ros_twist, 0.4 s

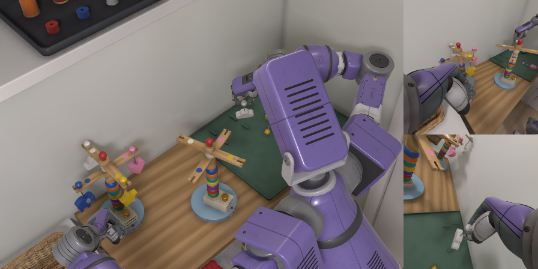R 486 -294 231, 15 -22 -96, 82 57 0, 7, tips 15 30 124, 16 61 125, 6 44 67, -10 42 60. L 422 322 267, -25 -43 -87, -87 50 0, 0, tips 21 -44 81, 18 -47 124, 6 -44 74, -10 -40 66. Base. Camera -219 680 1344, 47 -50 -72, -77 -63 -6

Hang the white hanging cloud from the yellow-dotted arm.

right_twist: {linear: {x: 0.082, y: 0.106, z: 0.038}, angular: {x: -0.06, y: -0.07, z: 0.72}}
right_gripper: {position: 0.000}
right_thumb: {thumb_x: 0.000, thumb_y: 0.000, thumb_z: 0.000}
right_index: {index_x: 0.000, index_y: 0.000, index_z: 0.000}
right_middle: {middle_x: 0.000, middle_y: 0.000, middle_z: 0.000}
right_ring: {ring_x: 0.000, ring_y: 0.000, ring_z: 0.000}
left_twist: {linear: {x: 0.000, y: 0.000, z: 0.000}, angular: {x: 0.00, y: 0.00, z: 0.00}}
left_gripper: {position: 0.000}
left_thumb: {thumb_x: 0.000, thumb_y: 0.000, thumb_z: 0.000}
left_index: {index_x: 0.000, index_y: 0.000, index_z: 0.000}
left_middle: {middle_x: 0.000, middle_y: 0.000, middle_z: 0.000}
left_ring: {ring_x: 0.000, ring_y: 0.000, ring_z: 0.000}
cmd_vel: {linear: {x: 0.000, y: 0.000}, angular: {z: 0.000}}
